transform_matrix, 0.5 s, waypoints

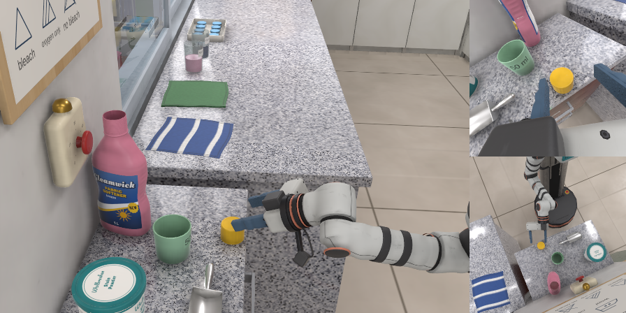R 454 -317 63, 80 -32 -51, -37 -93 0, 76. Camera 447 463 684, 2 -86 -51, -100 -4 3
matrix: 0.469 -0.369 0.802 0.454 -0.189 -0.929 -0.318 -0.317 0.863 -0.002 -0.505 0.063; gripper: 0.076

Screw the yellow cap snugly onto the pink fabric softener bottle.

matrix: 0.467 -0.369 0.803 0.476 -0.188 -0.929 -0.318 -0.325 0.864 -0.002 -0.504 0.026
